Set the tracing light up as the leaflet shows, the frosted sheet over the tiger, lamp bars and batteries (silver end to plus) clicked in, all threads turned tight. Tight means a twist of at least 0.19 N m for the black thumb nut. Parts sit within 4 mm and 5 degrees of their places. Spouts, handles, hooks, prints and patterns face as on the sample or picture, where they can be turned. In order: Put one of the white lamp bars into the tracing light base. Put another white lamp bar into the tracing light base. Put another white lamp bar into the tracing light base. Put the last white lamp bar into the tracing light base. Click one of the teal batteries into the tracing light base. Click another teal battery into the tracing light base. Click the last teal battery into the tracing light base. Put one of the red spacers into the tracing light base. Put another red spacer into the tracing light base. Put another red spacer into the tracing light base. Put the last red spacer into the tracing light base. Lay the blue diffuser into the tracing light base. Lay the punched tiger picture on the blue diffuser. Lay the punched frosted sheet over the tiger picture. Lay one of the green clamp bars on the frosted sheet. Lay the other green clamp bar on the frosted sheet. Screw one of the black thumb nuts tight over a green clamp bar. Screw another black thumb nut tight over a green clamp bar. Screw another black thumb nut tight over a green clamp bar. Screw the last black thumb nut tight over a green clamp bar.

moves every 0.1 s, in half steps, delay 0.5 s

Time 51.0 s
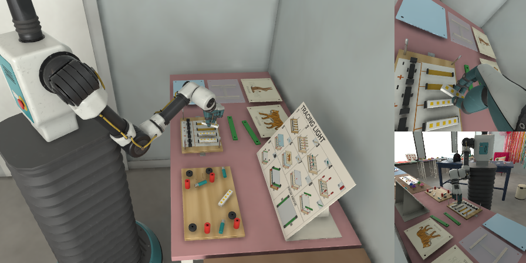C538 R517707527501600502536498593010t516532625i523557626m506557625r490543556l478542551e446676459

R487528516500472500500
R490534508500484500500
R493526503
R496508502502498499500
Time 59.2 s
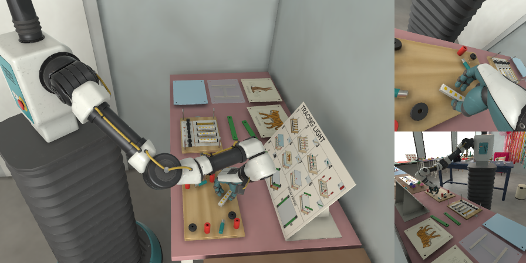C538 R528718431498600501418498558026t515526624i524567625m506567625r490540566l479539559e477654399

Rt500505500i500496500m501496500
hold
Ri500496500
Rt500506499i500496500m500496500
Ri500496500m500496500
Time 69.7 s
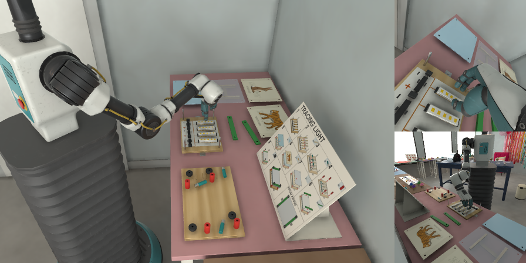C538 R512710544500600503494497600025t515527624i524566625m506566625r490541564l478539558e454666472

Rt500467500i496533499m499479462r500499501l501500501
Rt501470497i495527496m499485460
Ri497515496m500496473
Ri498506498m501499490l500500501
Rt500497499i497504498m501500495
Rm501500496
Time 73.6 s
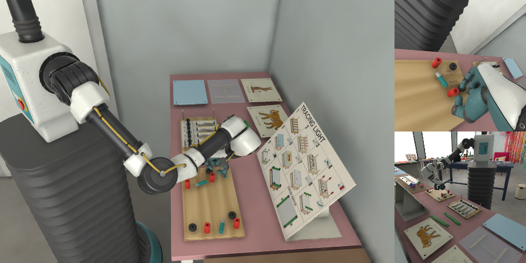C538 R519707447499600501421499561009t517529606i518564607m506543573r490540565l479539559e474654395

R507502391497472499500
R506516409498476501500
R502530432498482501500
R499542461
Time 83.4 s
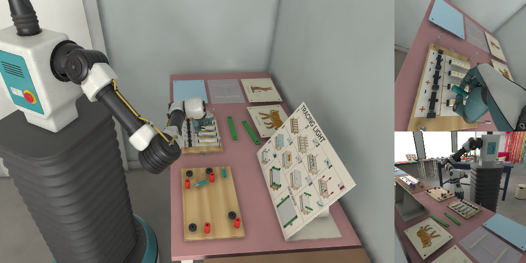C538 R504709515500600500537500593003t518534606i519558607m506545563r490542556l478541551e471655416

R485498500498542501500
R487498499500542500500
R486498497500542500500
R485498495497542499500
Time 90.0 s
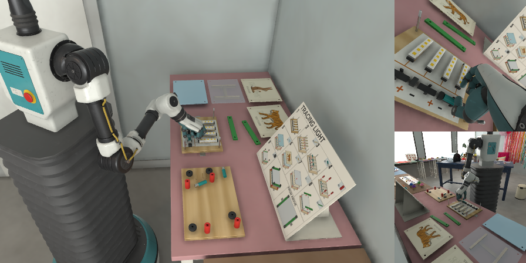C538 R499717511500600500600500503010t517529607i518565608m506543574r490540566l479539559e431684444

R506444510500470500500
R510460513500460500500
R510476513500458500500
R510490513500456500500
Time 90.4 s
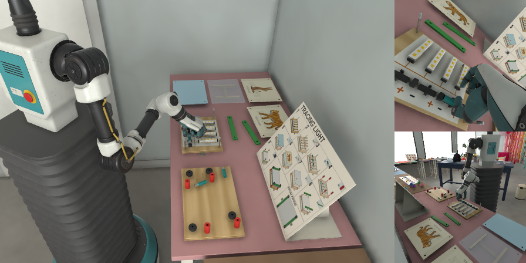C538 R499713511500600500600500505011t517528607i518566608m506543574r490540566l479539559e432684444

R508494514500458500500
R507498512500458500500
R509498511500458500500
R510500509500456500500
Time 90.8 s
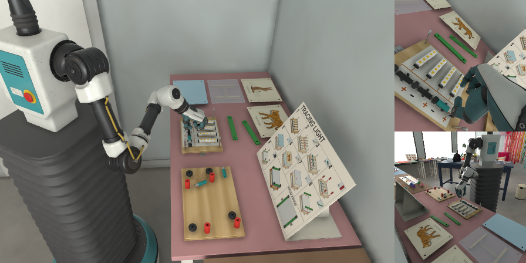C538 R501705513500600500596500528012t517528607i518566608m506543574r490540566l479539559e441681438

R510500509503458501500
R509500507503458501500
R509500507500458500500
R510500504500458500500
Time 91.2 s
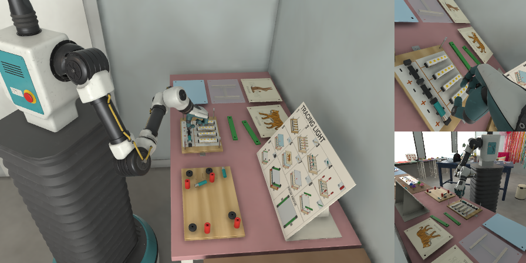C538 R503705515500600499586500551012t517528607i518566608m506543574r490540566l479539559e448677433

R510500504500458500500
R511500500500458500500
R510500498500458500500
R511498495503458501500
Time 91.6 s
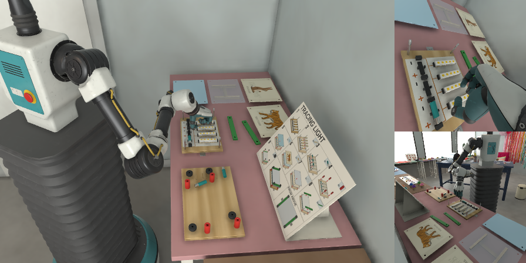C538 R505706516500600500565501576012t517528607i518566608m506543574r490540566l479539559e462666422

R511498495501458502500
R512500493500458500500
R511500491500458500500
R512500487500458500500
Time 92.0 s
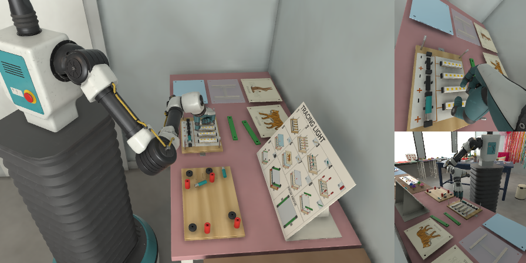C538 R507706516500600499544501590012t517528607i518566608m506543574r490540566l479539559e471657419

R513498484500458500500
R511500480500456500500
R511500478500456500500
R512500478500456500500
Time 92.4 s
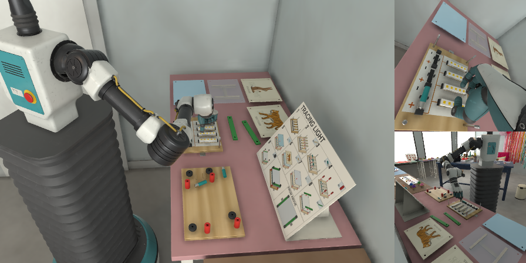C538 R510707514500600500512500599012t517528607i518566608m506543574r490540566l479539559e483641416

R512498476501458502500
R510498472501458502500
R511498469500456500500
R512498467500456500500
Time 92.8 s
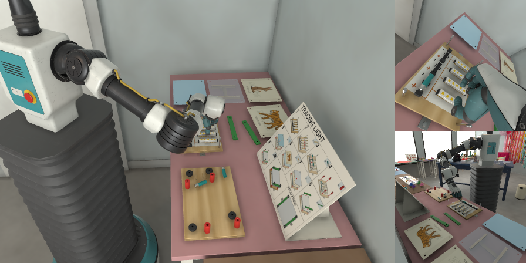C538 R513707510500600500483500599012t517528607i518566608m506543574r490540566l479539559e488631418

R512500465500456500500
R513500462498458501500
R514500460498456501500
R514498460500458500500
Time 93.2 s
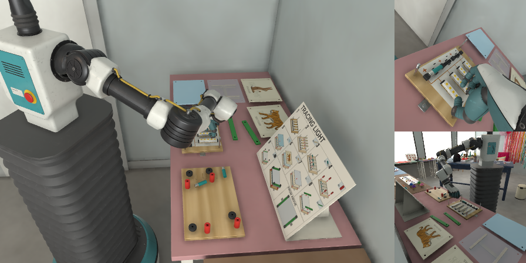C538 R516707505500600500456500590012t517528607i518566608m506543574r490540566l479539559e490630421

R513500458500456500500
R514500455499458498500
R515500453498458501500
R516498450498458501500
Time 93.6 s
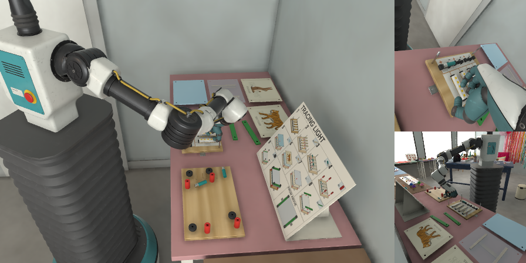C538 R519708497499600500432500574012t517528607i518566608m506543574r490540566l479539559e490634424

R514498451500458500500
R514498449499456498500
R513500447499456498500
R515500448499458498500
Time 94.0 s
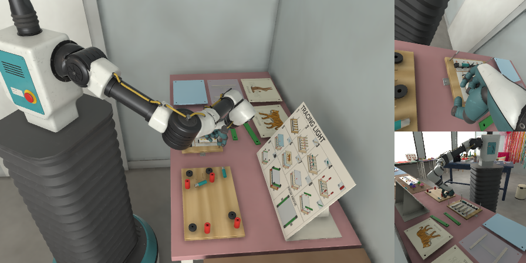C538 R522708489499600500414499551012t517528607i518566608m506543574r490540566l479539559e490638427

R515506448498458501500
R514518449498460501500
R511532452498462501500
R506542467499474498500
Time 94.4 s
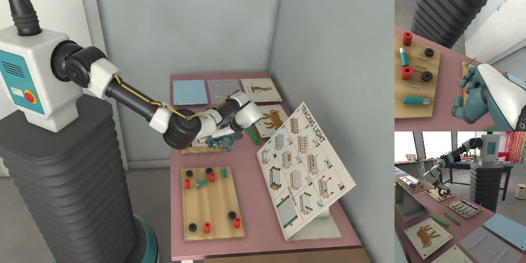C538 R525709479500600500403499524012t517528607i518566608m506543574r490540566l479539559e490640430

R502542484499486498500
R498526496
R497508499
hold
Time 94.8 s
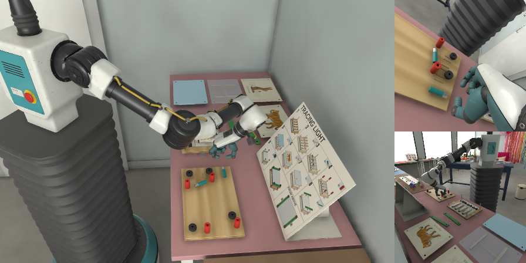C538 R528712469499600500400499497012t517528607i518566608m506543574r490540566l479539559e488644433

hold
hold
hold
R496496500
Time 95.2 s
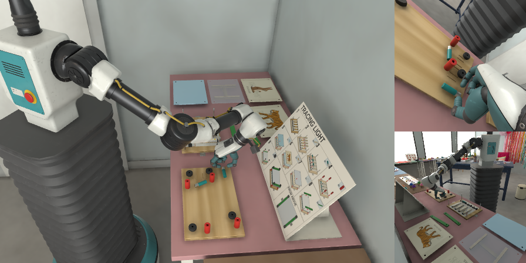C538 R529719467499600500400499491012t517528607i518566608m506543574r490540566l479539559e487649437

hold
R496494500
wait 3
R496502500
R494506500
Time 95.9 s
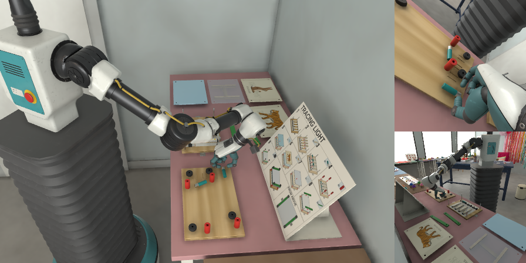C538 R529719466500600500400500491012t517528607i518566608m506543574r490540566l479539559e487649437

R494516500
R496522500
R497520499
R496512502
R498502501500500500500
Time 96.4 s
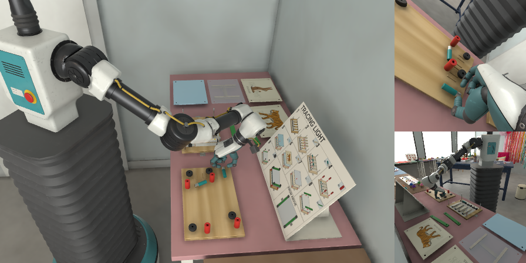C538 R529719466500600500400500491012t517528607i518566608m506543574r490540566l479539559e486649437

hold
Ri499500500
hold
hold
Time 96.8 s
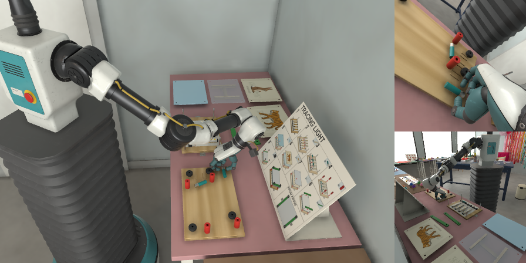C538 R528723466500600500400500491012t517528607i518566608m506543574r490540566l479539559e485652440

Rt500505500i500495500
hold
Ri501495500
R496498500i501495500
Rt500501500i501495500
Rt500498500i500495500
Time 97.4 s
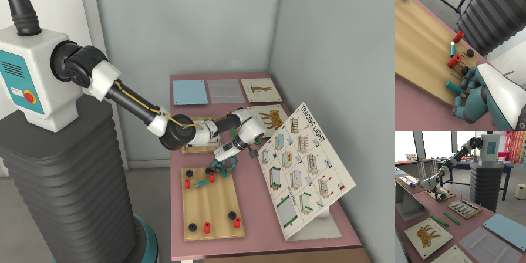C538 R529724466499600500400499491012t517528607i517566608m506543574r490540566l479539559e485652440

Ri500499500
Rt500502498i500498498m500500499r500500499l500500499
Rt501506497i501497498m500500497r500500497l500500497
Rt501505498i501496498
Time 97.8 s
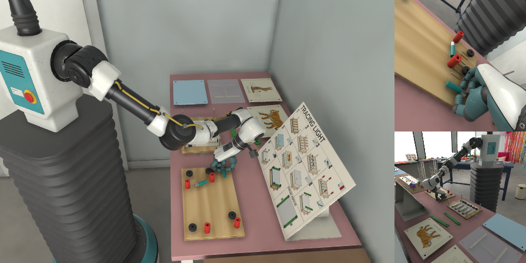C538 R529724466499600500400499491005t517532607i518561608m506543574r490540566l479539559e485652440

Rt501504498i501495498m500500497r500500497
Rt500504499m500500497r500500497l501501498
Rm500500497r500500497l501501498
Ri501495498m500500497r500500497l501501498
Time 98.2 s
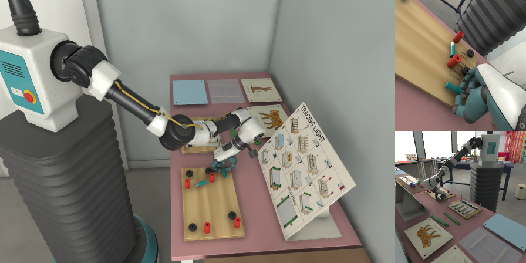C538 R528724466499600500400499491005t517531606i518559608m506543574r490540566l479539559e485652440

Rm500500497r500500497l500500498
R498494501
R498478501m500500497r500501497l500500498
R498458501
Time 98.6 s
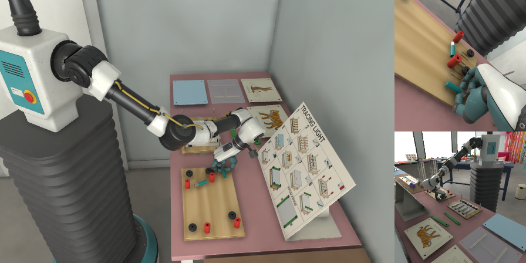C538 R528724466499600500400499491002t518534606i519558607m507543569r490540562l479540556e485652440

R496436506500506500500
R492426516500514500500m500501498r499501499l500501499
R490432532500526500500
R487450547500536500500
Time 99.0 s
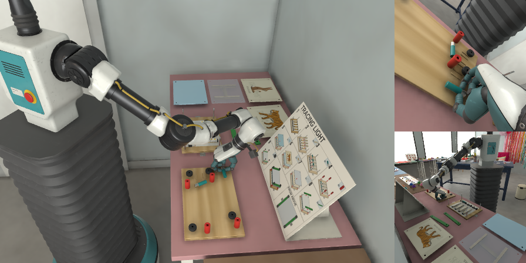C538 R528724466499600500400499491002t518534606i519558607m507543566r490540559l479540553e485651439

R485472554501542502500r500502499
R485486554501542502500
R486494555500542500500
R486496555500542500500
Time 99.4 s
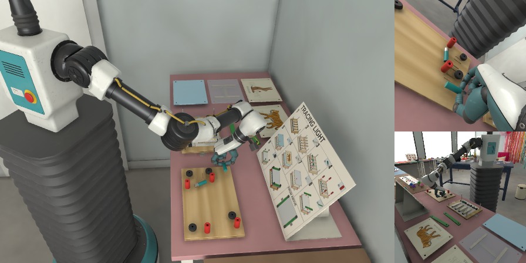C538 R528712468500600500400500497002t518534606i519558607m507544563r490541557l479541552e489642432

R485496554502542499500
R485496554502542499500
R487496553500542500500
R487496553500542500500
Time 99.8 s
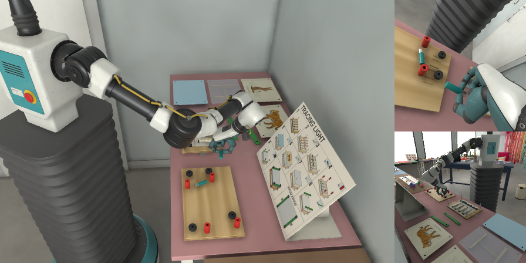C538 R526707478499600500403499524002t518534606i519558607m507544563r490543556l478541551e490640430

R485498554500542500500
R485498554502542499500
R485496554502542499500
R487496553500542500500
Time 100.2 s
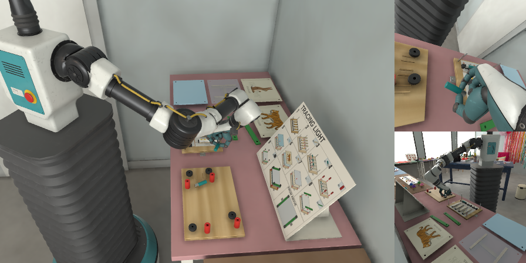C538 R524707489499600500414499550002t518534606i519558607m507544563r490543556l478541551e490639429

R485496554500542500500
R486496555500542500500
R486496555500542500500
R485498554500542500500
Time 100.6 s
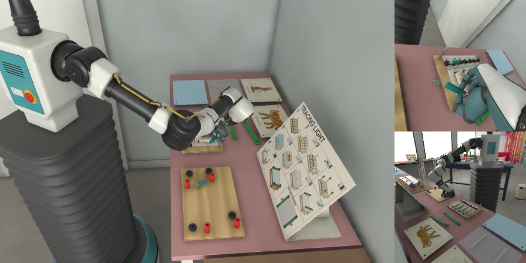C538 R521708500499600500431499573002t518534606i519558607m507544563r490543556l478541551e489640427

R485498554500542500500
R485496554499542498500
R486496555501542497500
R486496555502542499500
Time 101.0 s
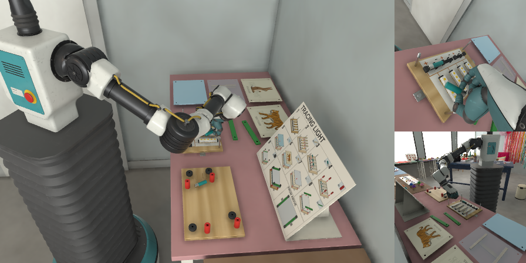C538 R519707510499600500455500589002t518534606i519558607m507544563r490543556l478541551e486644427

R485498554500542500500
R486498555500542500500
R486498555500542500500
R486496555499542498500
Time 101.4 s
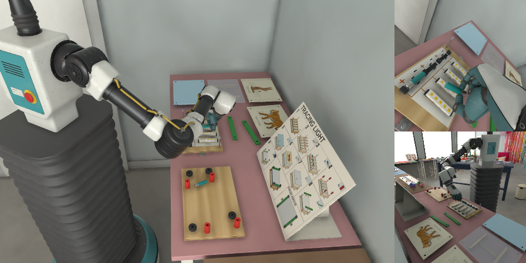C538 R517707519499600500478500598002t518534606i519558607m507544563r490543556l478541551e483650429

R485496554497542499500
R485496554499542498500
R488498555500542500500
R487498553500542500500
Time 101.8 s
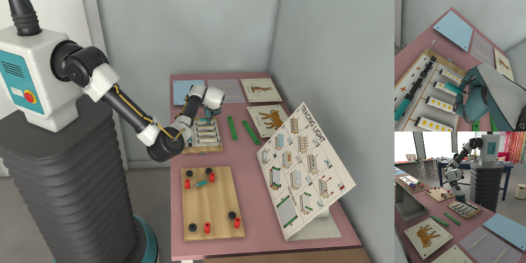C538 R514707531499600501510499600002t518534606i519558607m507544563r490543556l478541551e472666440

R487496553499542498500
R485496554499542498500
R485496554499542498500
R485498554497542499500
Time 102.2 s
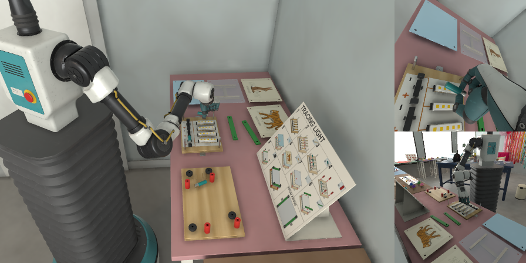C538 R512707542499600501537500593002t518534606i519558607m507544563r490543556l478541551e460675455

R485496554499542498500
R487496553499542498500
R487500553500542500500
R486506551500540500500
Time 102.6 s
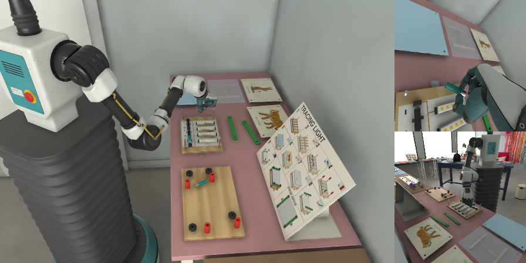C538 R510707552499600501562500578002t518534606i519558607m507544563r490543556l478541551e449679472

R489526541499532498500
R491544530499524498500
R493538514
R495514504
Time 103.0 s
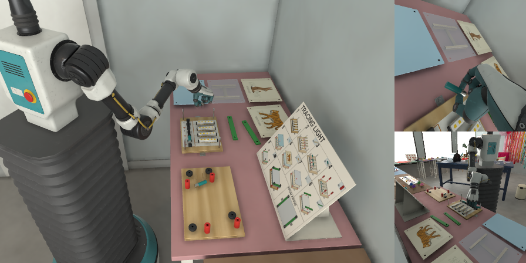C538 R508707563499600501582501557002t518534606i519558607m507544563r490543556l478541551e441676488

hold
hold
hold
B499500499
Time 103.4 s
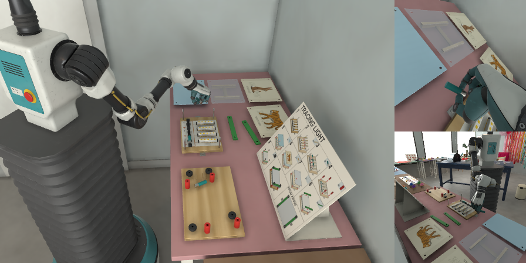C538 R506712570499600500591501541002t518534606i519558607m507544563r490543556l478541551e438674495

B496505492
B490514479
B483525464
B477533451
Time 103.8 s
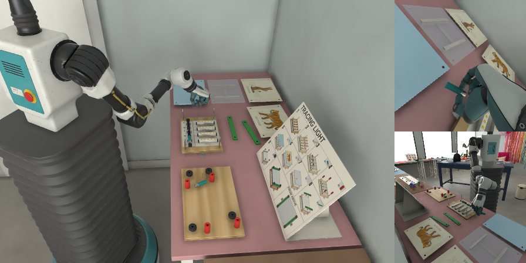C538 R506715571499600500592501539002t518534606i519558607m507544563r490543556l478541551e438674495

B473540442
B471543438
B472542439
R505502502500502500500 B474538443
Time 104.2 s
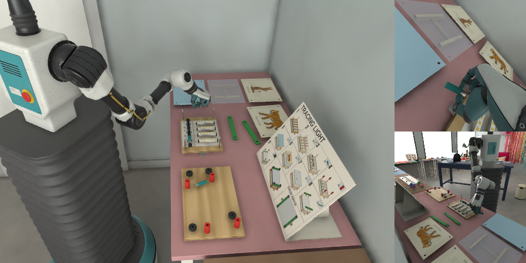C538 R507715565499600500593501536002t518534606i519558607m507544563r490543556l478541551e435674493

B479532451
B484524463
B491514478
hold
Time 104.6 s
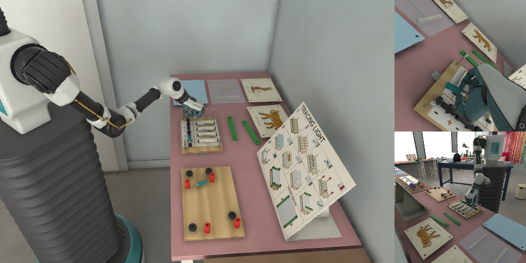C538 R497714537500600501598500518002t518534606i519558607m507544563r490543556l478541551e414674480

hold
hold
Rt501504498m500501500
hold
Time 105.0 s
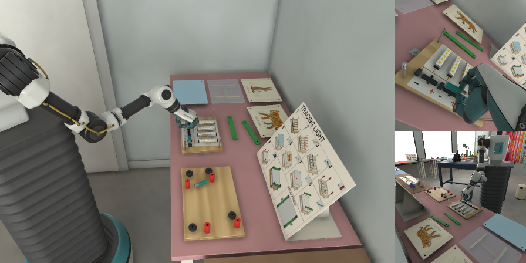C538 R491714522500600501600500506002t518534606i519558607m507544563r490543556l478541551e402674474

hold
hold
hold
hold
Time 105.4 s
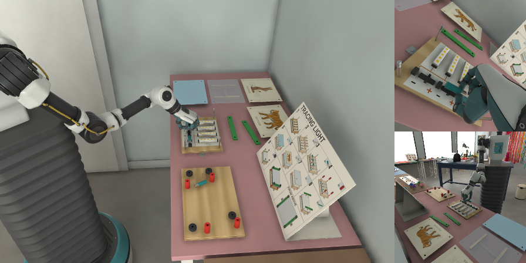C538 R493715522499600501600501505003t518534606i519558607m507545563r490543556l478541551e403674474

hold
hold
R502510499
R506522498
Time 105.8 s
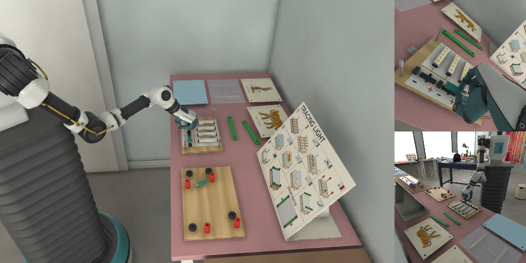C538 R491715522499600501600500506003t518534606i519558607m507545563r490543556l478541551e402674474

R507520495
hold
hold
hold
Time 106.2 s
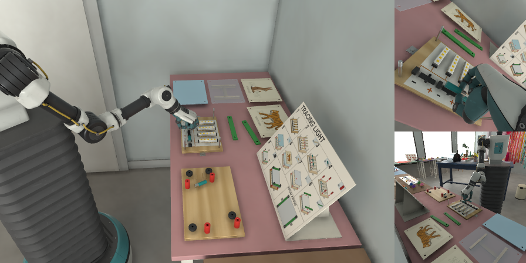C538 R492715522499600501600501505003t518534606i519558607m507545563r490543556l478541551e402674474

R497502503500504500500
R497510503502506499500
R497512503
R498510501
